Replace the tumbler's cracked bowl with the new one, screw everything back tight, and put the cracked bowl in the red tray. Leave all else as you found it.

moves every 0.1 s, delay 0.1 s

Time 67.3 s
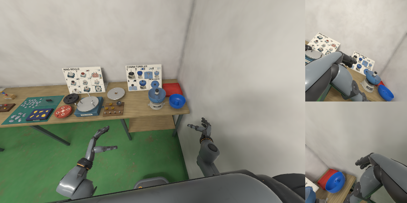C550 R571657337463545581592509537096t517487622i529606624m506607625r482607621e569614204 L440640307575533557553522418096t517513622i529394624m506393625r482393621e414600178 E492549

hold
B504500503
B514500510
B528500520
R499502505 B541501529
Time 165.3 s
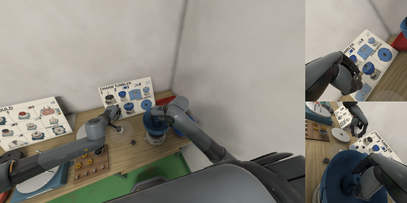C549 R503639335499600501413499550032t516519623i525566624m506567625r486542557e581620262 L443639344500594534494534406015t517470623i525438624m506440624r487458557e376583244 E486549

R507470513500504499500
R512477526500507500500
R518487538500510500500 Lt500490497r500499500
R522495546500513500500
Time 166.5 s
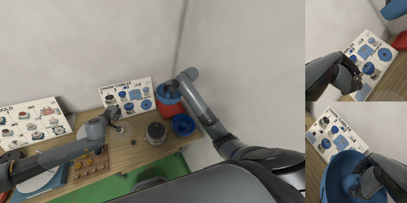C549 R525626381500600499444500583031t516519624i525566624m506568625r486543556e575613289 L442639344500594534494534406015t516470624i525438625m506439625r486457557e376583244 E486549

R519525539502511500500
R515537530502509500500
R510547519501506499500
R505551510
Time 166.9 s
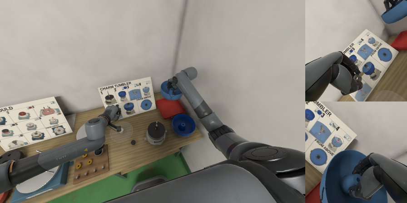C549 R533636398499600500459500591031t516519624i525566624m506568625r486543556e572610295 L443639344500594534494534406015t516470624i525438625m506439625r486457557e376583244 E486549

R501553503501501500500
R500550500
R500541499
R500530499
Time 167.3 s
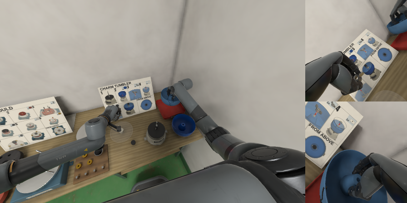C549 R535658401499600499461500592031t516519624i525566624m506568625r486543556e568613293 L443639344500594534494534406015t516470624i525438625m506439625r486457557e376583244 E486549

R500516499
hold
hold
Rt503520496
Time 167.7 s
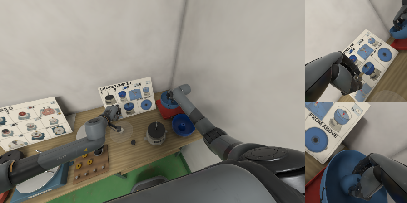C549 R535666401499600500461500592031t516519624i525566624m506568625r486543556e567614293 L443639344500594534494534406015t516470624i525438625m506439625r486457557e376583244 E486549

hold
hold
R501509499
R502519498
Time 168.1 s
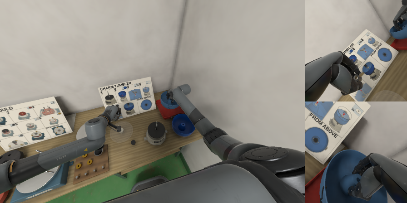C549 R535666401499600500461499592031t517519624i525566625m506568625r486543556e567614292 L443639344500594534494534406015t516470624i525438625m506439625r486457557e376583244 E486549

R501524499
R501523500
R500520500
R500516500
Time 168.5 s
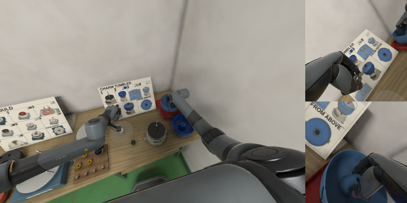C549 R535677401500600500461500592031t517519624i525566625m506568625r486543556e565614293 L443639344500594534494534406015t516470624i525438625m506439625r486457557e376583244 E486549

R500512500
R500510499
R500508499
R501507500 Lt502492498
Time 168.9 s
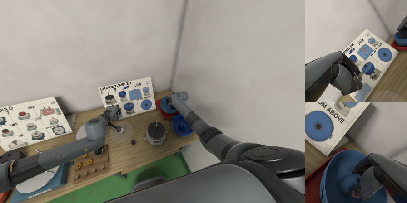C549 R535683401500600500461500592031t517519624i525566625m506568625r486543556e563614294 L443639344500594534494534406015t516470624i525438625m506439625r486457557e376583244 E486549

R500504500
hold
R500502499
hold
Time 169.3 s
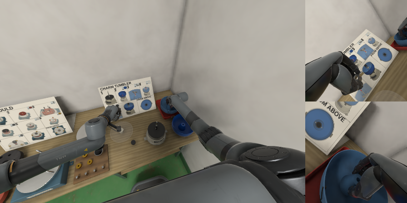C549 R535684401500600501461499592031t517519624i525566625m506568625r486543556e562614294 L443639344500594534494534406015t517470624i525438625m506440625r486457557e376583244 E486549

Rt502515497i499492498m500493497
Rt501505499i500497499m500498499
Rt500499500i500501500m500501500
Rt500499500i500501500m500501500
Rt500498500i500502500m500502500
Rt500498500i500502500m500503500
Rt500495500i501507500m500508500r500499502
Rt500495500i501512500m500510500r500499505
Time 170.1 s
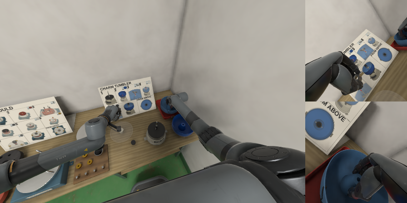C549 R535684401500600500461500592037t517516624i526569625m506570625r486543556e562614294 L443639344500594534494534406015t517470624i525438625m506440625r486457557e376583244 E486549

R500500500t500498500i501509500m500507500r500498506
Rt500501500i500504500r500498506
R500498500r500499505
R500487500r500500504
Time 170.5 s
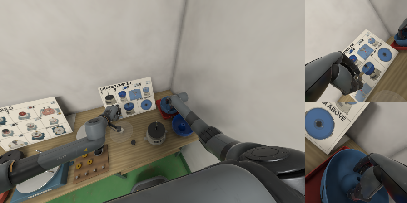C549 R535684401500600500461500592050t517513624i527580625m506579625r487540563e562614294 L443639344500594534494534406015t517470624i525438625m506440625r486457557e376583244 E486549

R500475499t500501500
R502463495502500500500
R504457489504500500500
R508462476508500500500
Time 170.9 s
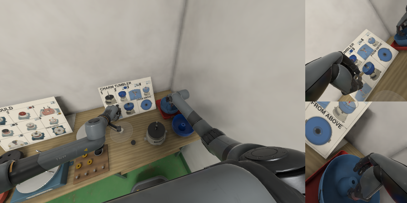C549 R536675400500600502461498592049t517514624i526579625m506580625r487540566e566615291 L443639344500594534494534406015t517470624i525438625m506440625r486457557e376583244 E486549

R513471464512500500500
R516484454514499501500
R518492451514499501500
R518498450e514506438
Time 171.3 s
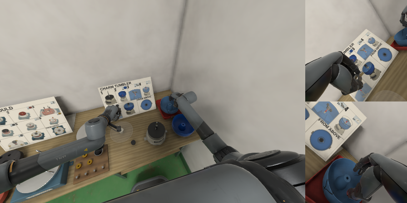C549 R541661387499598518461483591049t517514624i526579625m506580625r487540566e576621271 L443639344500594534494534406015t517470624i525438625m506440625r486457557e376583244 E486549

R518501451
R518503453493500500500
R519504455487500500500 Lt500492498
R517506458484500500500 L500500500
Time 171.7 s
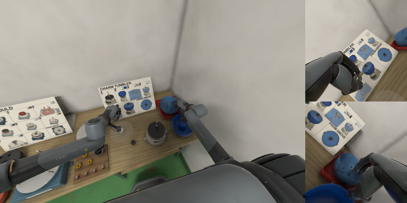C549 R549661367499598522462480590049t517514624i526579625m506580625r487540566e582621249 L443639344500594534494534406015t517470624i525438625m506440625r486457557e376583244 E486549

R515509462484500499500
R511514475488500499500
R505517489
R501513497
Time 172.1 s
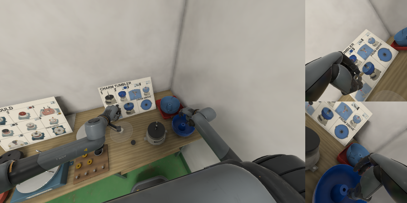C549 R555664351500600502462498592049t517514624i526579625m506580625r487540566e588616242 L442639344500594534494534406015t517470624i525438625m506440625r486457557e376583244 E486549

hold
hold
hold
R502509500
